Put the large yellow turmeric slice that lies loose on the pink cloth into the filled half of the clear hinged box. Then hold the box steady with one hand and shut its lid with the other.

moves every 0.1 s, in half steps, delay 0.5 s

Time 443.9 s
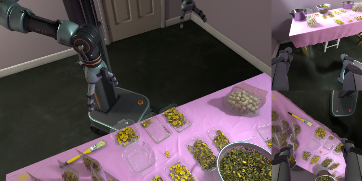C545 R455640387500600500548500588126t500425646i512574647m488574647e383555409 L572668555518560422402513487126t500575645i512426647m488426647e492611633

R498498502 L498498502
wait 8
R498496500t500501500i500499500m500499500
R506496495500504500500t500509500i500491500m500491500
R517496492500508500500t500512500i500488500m500488500
R525496493500510500500t500511499i500489499m500489499
R537494488498514500500t500508499i500490499m500490499
R554494480498520500500t500506500i500489500m500489500 L500500500
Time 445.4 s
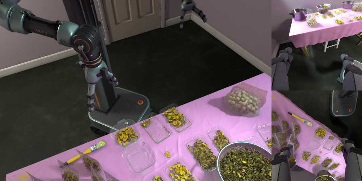C545 R455640387500600500548500588126t500425646i512574647m488574647e383557410 L572668555518560422402513487126t500575645i512426647m488426647e492611633

R566492477500524500500t500506500i500488500m500488500
R577490472500528500500t500506500i500488499m500488499
R583488467498530500500t500507500i500488494m500488494
R587488467498532500500t500508500i500487488m500487488 L498498502
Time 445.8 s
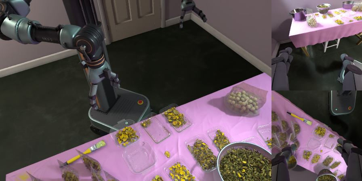C545 R459639385500600500552500585108t500437646i512562647m488562647e385575414 L572668555518560422402513487126t500575645i512426647m488426647e492611633

R587488467498532500500t500509499i500487486m500487486
R587488467498532500500t500509495i500489490m500489490
R585488467498532500500t500509491i500497495m500497495
R583488467498532500500t500510489i500498499m500498499
